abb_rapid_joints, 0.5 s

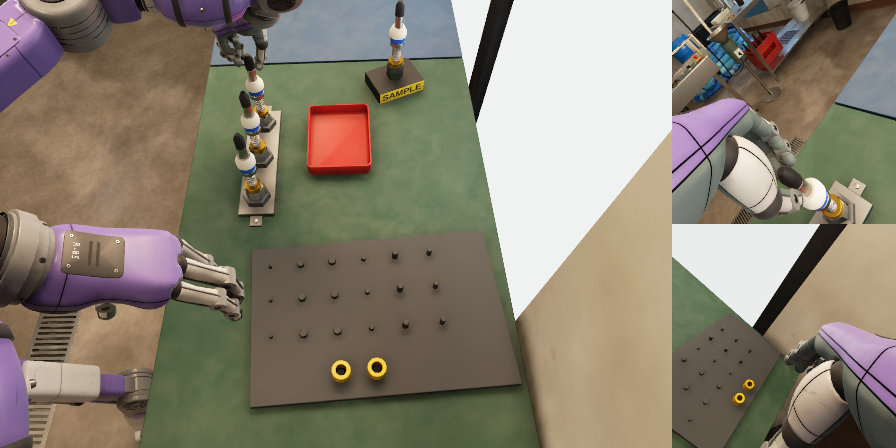R joints 134 31 -66 119 -97 110 -96, 418 -47 381, 0 0 -100, 100 0 0, 96, tips 15 -12 123, 21 106 124, 4 106 125, -13 107 122. L joints 128 46 -116 50 85 -114 140, 508 496 189, 0 0 -100, 79 -61 0, 24, tips 15 -28 125, 24 -66 125, 6 -67 126, -10 -40 66. Torso joints 445. Base. Camera 558 -250 806, 6 51 -86, 98 -18 -4
T_ROB_R: MoveAbsJ [134.0,30.7,-66.4,118.6,-96.8,109.5,-96.3], vmax, fine, tool0;
T_ROB_R: g_MoveTo 96.0;
T_ROB_R: Set_thumb [14.9,-12.0,123.1];
T_ROB_R: Set_index [21.1,105.6,124.2];
T_ROB_R: Set_middle [4.0,106.3,125.3];
T_ROB_R: Set_ring [-12.5,106.7,121.6];
T_ROB_L: MoveAbsJ [128.2,45.8,-116.0,49.9,84.5,-113.6,139.6], vmax, fine, tool0;
T_ROB_L: g_MoveTo 23.7;
T_ROB_L: Set_thumb [15.4,-27.7,124.6];
T_ROB_L: Set_index [24.0,-66.2,125.2];
T_ROB_L: Set_middle [6.3,-66.6,125.7];
T_ROB_L: Set_ring [-10.2,-40.4,65.7];
Set_torso [445.4];
Set_base [0.0,0.0,0.0];

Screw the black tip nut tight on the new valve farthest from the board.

T_ROB_L: MoveAbsJ [128.2,45.9,-116.0,50.2,84.3,-113.4,139.4], vmax, fine, tool0;
T_ROB_L: g_MoveTo 13.1;
T_ROB_L: Set_thumb [15.4,-33.7,124.6];
T_ROB_L: Set_index [24.0,-61.5,125.2];
T_ROB_L: Set_middle [6.3,-60.6,125.7];
T_ROB_L: Set_ring [-10.2,-40.7,65.5];
